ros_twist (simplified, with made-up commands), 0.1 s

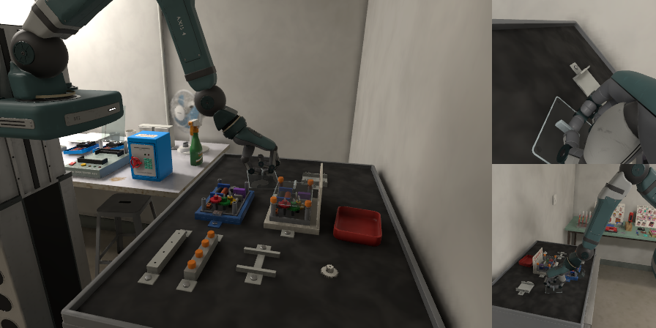R 585 98 11, 10 -1 -100, 98 19 9, 0, tips 18 37 106, 19 52 108, 7 45 63. Base. Camera 711 -655 315, -21 92 -33, 97 23 1

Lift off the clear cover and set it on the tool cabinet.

twist: {linear: {x: 0.006, y: 0.007, z: -0.030}, angular: {x: -0.04, y: 0.03, z: -0.01}}
gripper: {position: 0.000}
thumb: {thumb_x: 0.000, thumb_y: 0.000, thumb_z: 0.000}
index: {index_x: 0.000, index_y: 0.000, index_z: 0.000}
middle: {middle_x: 0.000, middle_y: 0.000, middle_z: 0.000}
cmd_vel: {linear: {x: 0.000, y: 0.000}, angular: {z: 0.00}}
